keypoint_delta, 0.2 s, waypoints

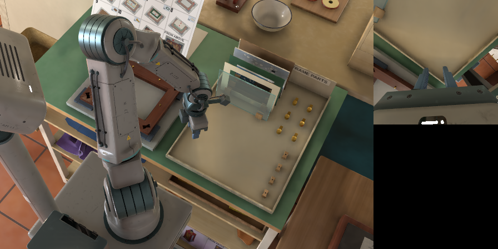R 72 1229 734, 1 100 0, 27 0 -96, 34. Base. Camera 1319, 3 85 52, 100 -4 0

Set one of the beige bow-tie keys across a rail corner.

R639500395525500500474500498 B500500500
